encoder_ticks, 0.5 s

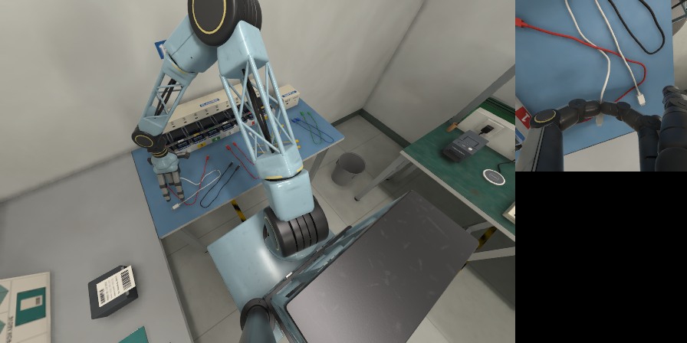R joints 13 43 45 117 -39 42 -98, 573 224 873, -9 3 -100, -90 43 9, 0, tips 0 -12 158, 30 109 169, 0 8 161, -30 104 172. Torso joints 493. Base. Camera -3 164 1630, 44 -31 -85, -57 -82 0
2200,2533,2557,3374,1602,2524,929,0,0,-12,158,30,109,169,0,8,161,-30,104,172,493,0,0,2048

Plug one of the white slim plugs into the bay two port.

2206,2510,2469,3347,1714,2489,1177,0,0,3,148,30,106,170,0,-16,144,-30,95,176,493,0,0,2048
